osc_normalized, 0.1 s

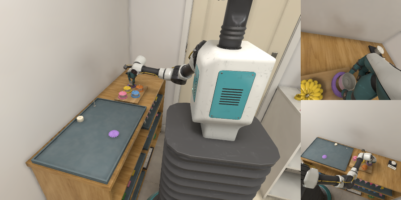R 452 -670 58, 2 -2 -100, 63 -78 2, 24, tips 15 19 124, 15 74 126, 7 44 70, -9 41 63, -21 40 57. Base. Camera 171 539 650, 9 -85 -52, -99 -13 4

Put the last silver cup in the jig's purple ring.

[0.000, 0.002, -0.013, 0.000, 0.000, 0.000, 0.79, 0.000, 0.000, 0.000, 0.000, 0.000, 0.000, 0.000, 0.000, 0.000, 0.000, 0.000, 0.000, 0.000, 0.000, 0.000, 0.000, 0.000, 0.000]
